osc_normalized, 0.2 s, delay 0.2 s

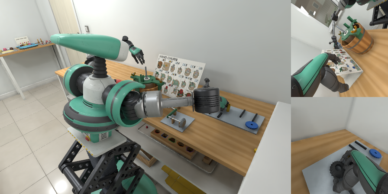R 669 -371 18, 37 21 -91, 49 -87 0, 38, tips 14 10 115, 15 83 116, 6 43 74, -10 40 66, -21 39 60. L 627 284 224, 23 -29 -93, 27 94 -23, 76, tips 16 -1 124, 24 -93 126, 6 -92 125, -10 -40 66, -21 -39 60. Base. Camera -267 -662 669, 60 61 -52, 68 -73 -9

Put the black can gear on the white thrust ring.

[0.000, 0.000, 0.000, 0.000, 0.000, 0.000, 0.40, 0.000, 0.014, -0.008, -0.004, 0.016, 0.016, 0.000, 0.000, 0.000, 0.000, 0.000, 0.000, 0.000, 0.000, 0.000, 0.000, 0.000, 0.000, 0.000, 0.000, 0.000, -0.59, 0.000, 0.000, 0.000, 0.000, 0.000, 0.000, 0.000, 0.000, 0.000, 0.000, 0.000, 0.000, 0.000, 0.000, 0.000, 0.000, 0.000, 0.000]
